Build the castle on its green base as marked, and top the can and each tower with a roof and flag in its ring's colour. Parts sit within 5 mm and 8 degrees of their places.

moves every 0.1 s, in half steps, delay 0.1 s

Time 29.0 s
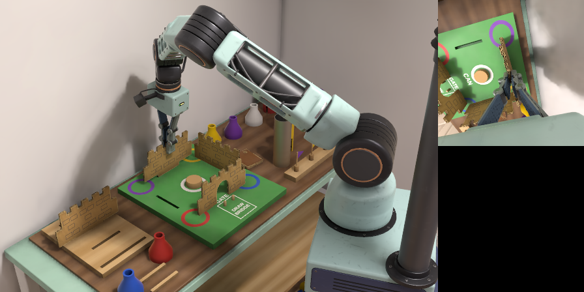C533 R466719595494600506426491566005e495610516

R503504498498500497500
R500504500495500496500
R497506502494500494500
R495508503493500493500
R493508504493500493500
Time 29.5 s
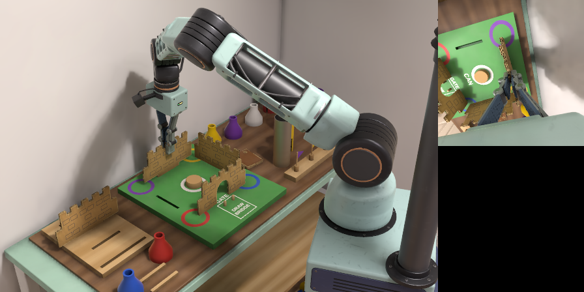C533 R465719595496600503426495567005e494612517

R494508506494500494500
R496508505497500495500
R498506504499500498500
R498504501
hold
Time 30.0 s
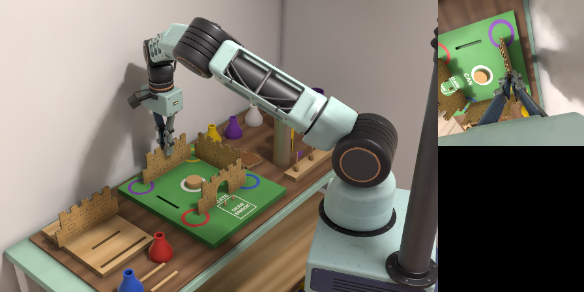C533 R464721596500600499426501567005e493618521

hold
R500500500500500500510
hold
hold
hold
R498496501501500502510
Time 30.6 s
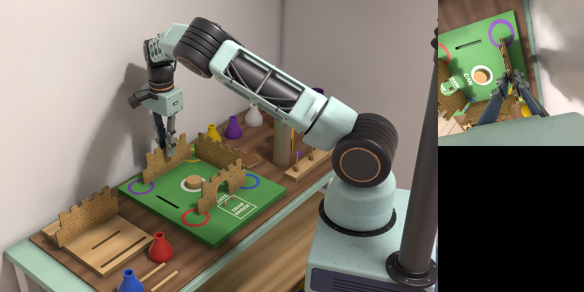C533 R464721596500600500426501567016e493618521

R500478500
R498458497500500500500
R494442492
R485434481
R465438454e497472456
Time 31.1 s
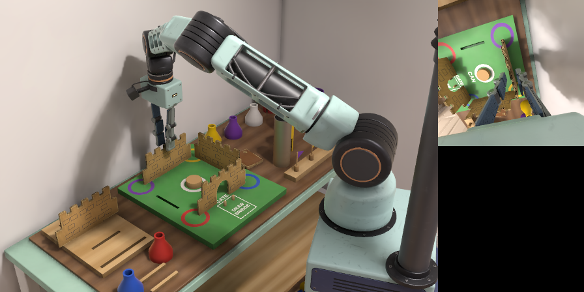C533 R464713596500600500426500567026e494613519

R447452427e489478440
R434468412
R432478408
R428484406
R427490404
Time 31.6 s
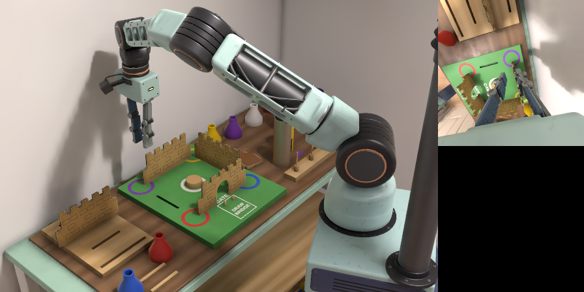C533 R450701577500600500426500567026e493607504

R427494404
R429498403e485512448
R430504405e484518451
R429512408e484522458
R440526420e485526467
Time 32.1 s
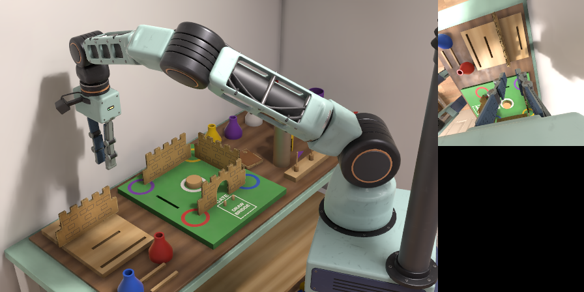C533 R430700550501600500426500567026e489609489

R455538439e483530475
R475542466
R489538488
R499522498
R500506500
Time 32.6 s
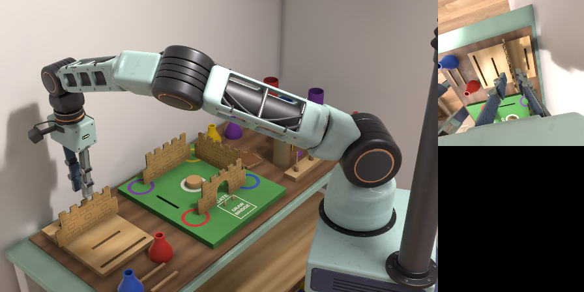C533 R420709537501600500426500567026e485616483

hold
hold
R501516502
R499532503
R499546503
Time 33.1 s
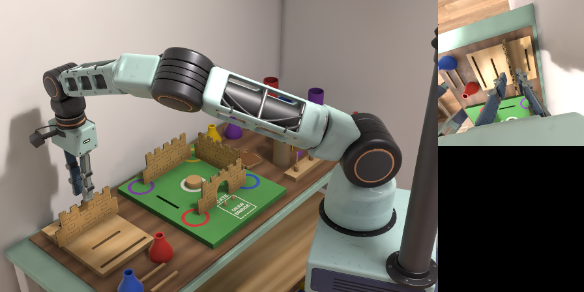C533 R420711537500600500426500567026e485616483

R500548500
R500538500
R500526500500498500481
R500512500
hold
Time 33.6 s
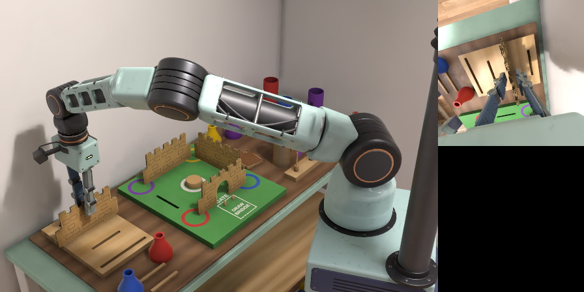C533 R420722537501600500425500566026e483621484

hold
hold
hold
hold
hold
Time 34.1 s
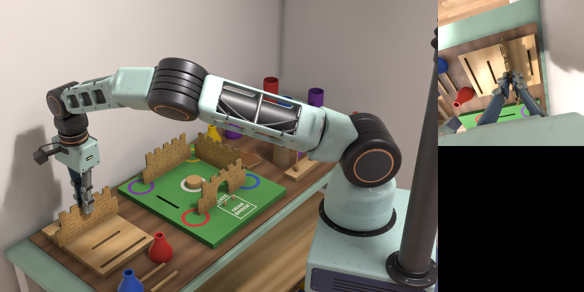C533 R420722537500600500425500566006e483621484

R500498500500500500497
R500486500
R501472502
R508456504500492500500
R521446510499480498500
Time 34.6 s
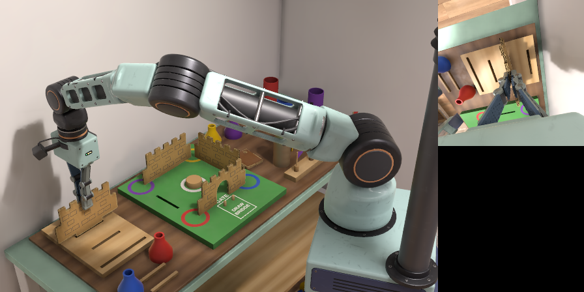C533 R420719537500600500425500566005e484620484

R544448523501458497500
R568456537502434496500e531442503
R581468540502420496500e536440507
R585478542502414496500e539440515
R588486542503412493500
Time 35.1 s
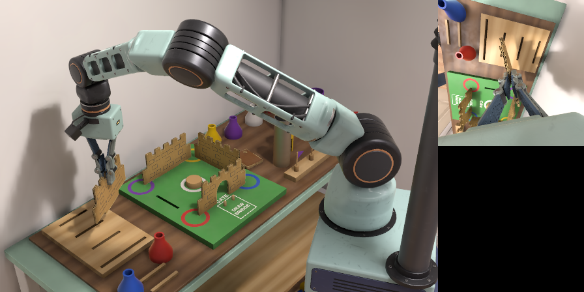C533 R436706545502600502402501518005e491605485

R589490544502410492500
R589500544502410492500
R585512544502414492500
R572528536500428493500
R553542525500446493500
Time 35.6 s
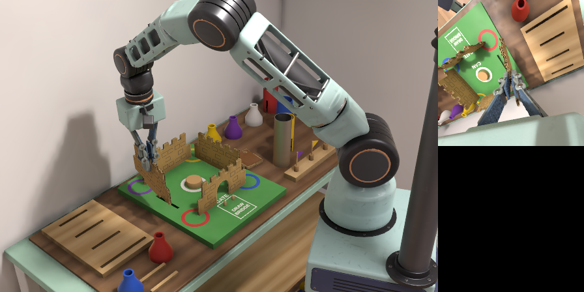C533 R460707557504600506420507440005e502592493

R529546514501468494500
R511540505
R501524502
R500508500500500500500
hold
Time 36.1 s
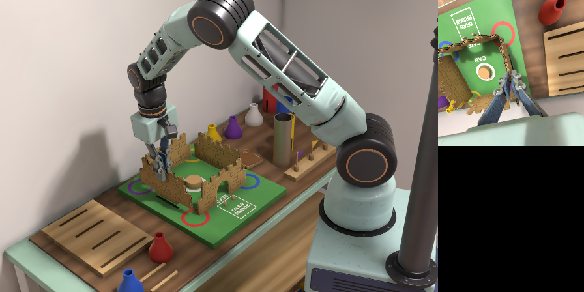C533 R465716560506600507434509426005e502593499

R500500500
hold
R500504500
R503508501500502500500
R503512501
R500512500
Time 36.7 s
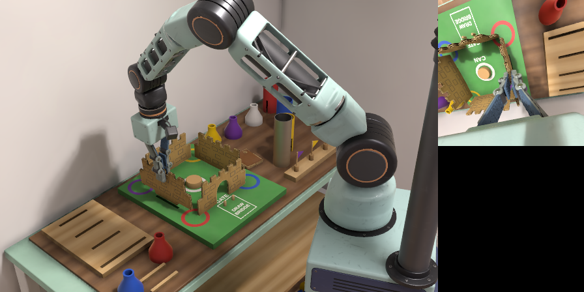C533 R465717560506600507434509426005e502593499

R498510497
R497504495
R497504495
R496504493
R497504495498500501500
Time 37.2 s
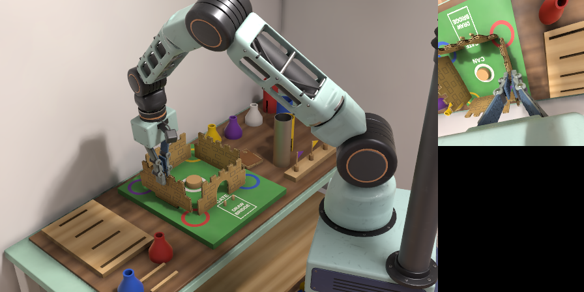C533 R465719560506600507433509426005e501594499

R499504498497500502500
R500504500493500504500
R502506503493500507500
R503506505493500507500
R505506504493500507500
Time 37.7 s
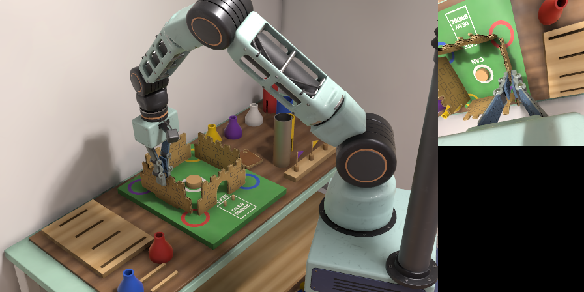C533 R465720560504600504433506426005e502594502

R506506506493500504500
R503506505497500502500
R502506503
R501504502
hold
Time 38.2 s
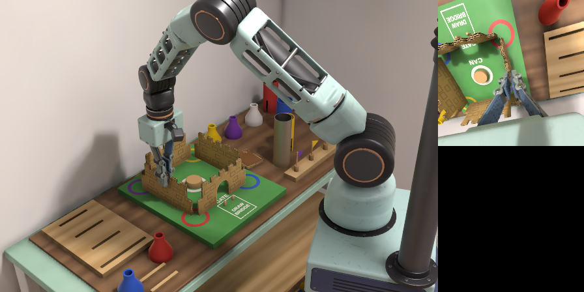C533 R466721561500600500433500426005e503594506

hold
R501500502500500500510
hold
hold
hold
R499492498500500500510
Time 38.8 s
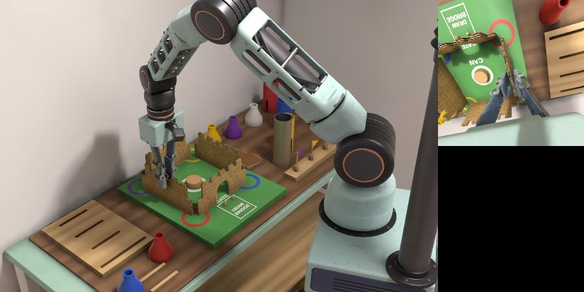C533 R466721561500600500433500426016e503594506

R500474500
R502452503e515480483
R507434507
R523432521500500500540
R552440545
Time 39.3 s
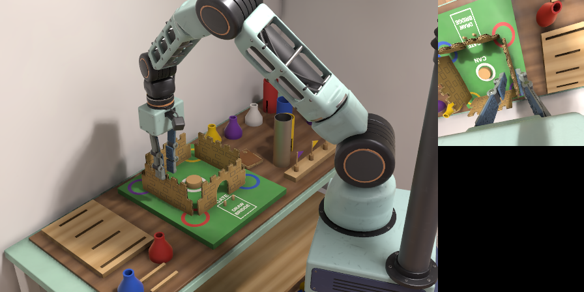C533 R467712562500600500433500426026e507590503

R574454564
R582466573
R584476576
R588482578
R588484578502502499500
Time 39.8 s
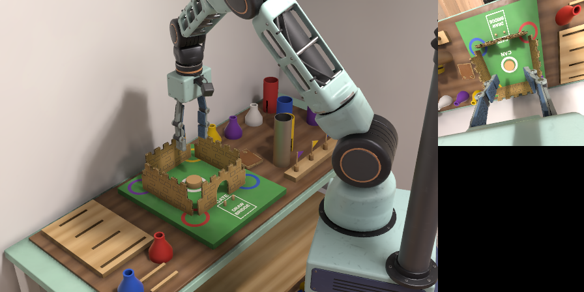C533 R486700578500600500433500426066e517584511

R587484577e520504542
R589486576e520508544
R588490578e522512551
R590494577e524516554
R589496580e525520556
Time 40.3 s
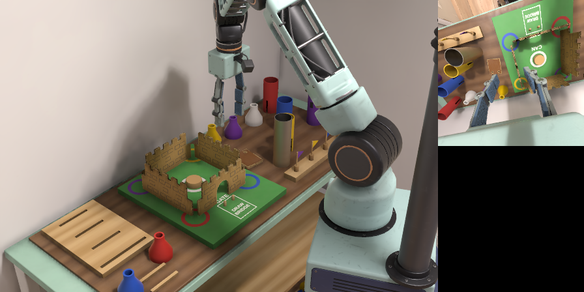C533 R510696599500600500432500426066e524585523

R586504575e524526558
R577516569
R559528552
R534534530
R512530511
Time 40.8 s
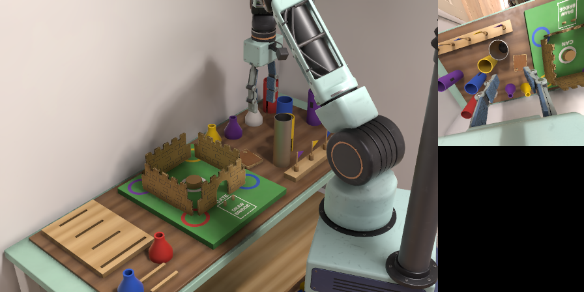C533 R531699618500600499432499426066e530592539

R502514503
R500504500500502500500
hold
hold
B500499500
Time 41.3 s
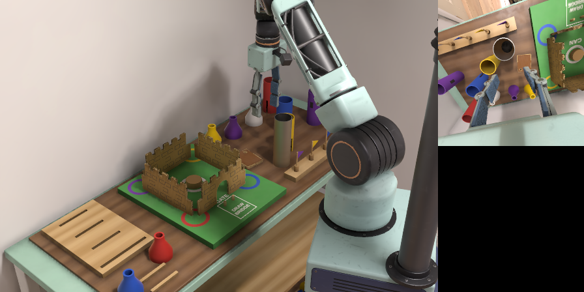C533 R533703620500600500432499427066e530594541

B498496500
B496491500
R503500501 B493486500
B491481500
B489477500
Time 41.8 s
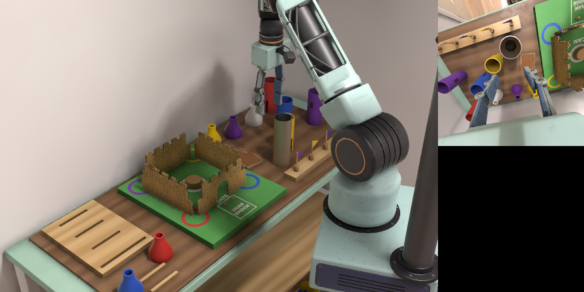C533 R536703624500600500432500427066e533594544

B488473500
B486469500
B485466500
B484465501
B484464501
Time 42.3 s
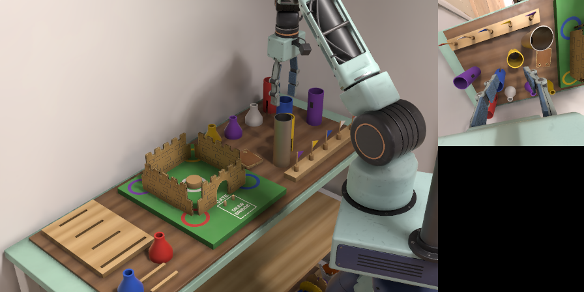C533 R547703635500600500432500427066e544594556

B483464500
B483464500
B484464500
B485465500
B485468500
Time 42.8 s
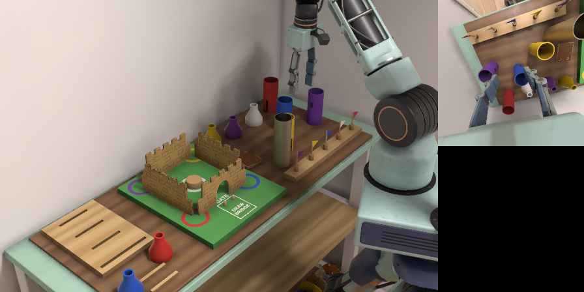C533 R562703651500600500432500427066e559594572

B487471500
B489475500
B490479500
B492483500
B495488500
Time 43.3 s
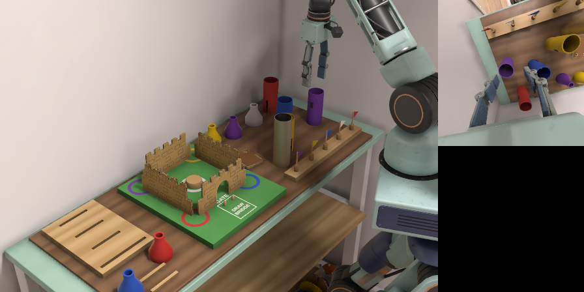C533 R573703664500600499432499427066e570594585

B497493500
hold
hold
hold
hold
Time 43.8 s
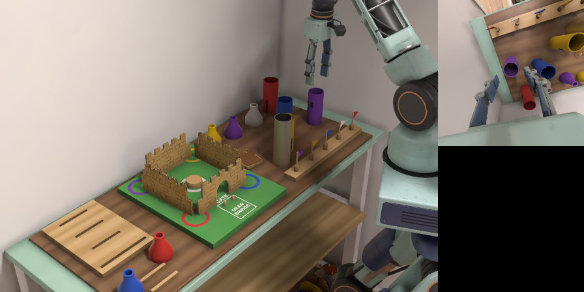C533 R575703666500600500432500427066e573594588

hold
R502518499
R501536497
R502550499
R502554499
R502544499
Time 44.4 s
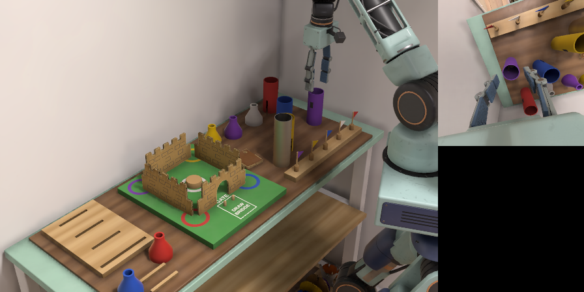C533 R575709666500600500432500427066e572597590

R500528500502500499478
R499512498
hold
hold
hold
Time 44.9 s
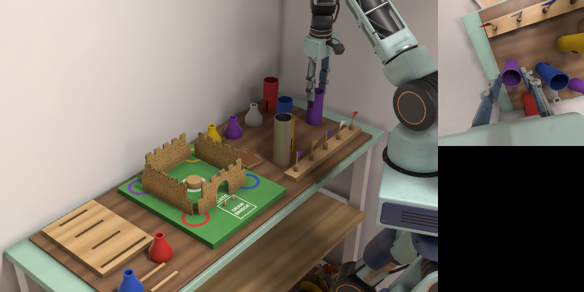C533 R576716666500600500432500427047e571599592

R500500500
R500496500500500500496
R500478500
R497454499
R492424496
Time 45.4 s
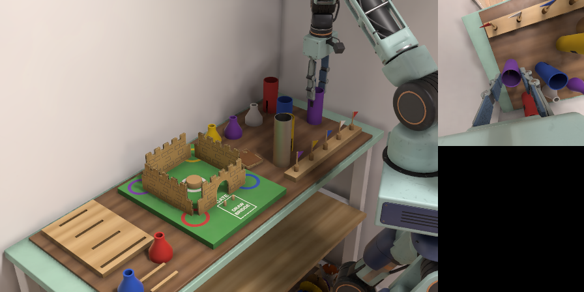C533 R576714666500600500432500427046e571598591

R486402490498504501500
R472392480497506499500
R454394471499508498500e491462446
R433410458499512498500e482466440
R417426444500514500500e481470438
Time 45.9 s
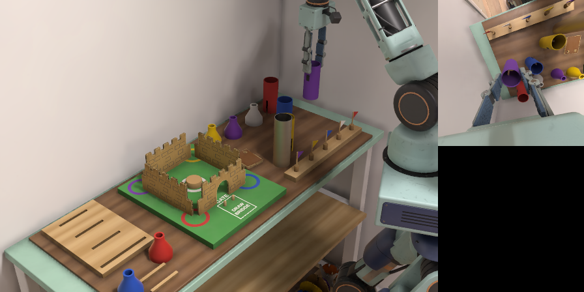C533 R571692663500600500430500429046e572588580

R407448437500516500500
R401464434498518501500
R397476432498520501500
R397486432498520501500
R396494430498518501500
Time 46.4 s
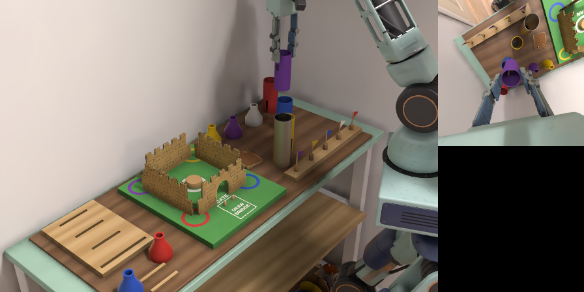C533 R544675645501600500419501442046e567581563

R396500430498518501500
R395502428498520501500
R396504430498520501500
R397504432501518502500
R396506430501518502500e457520464
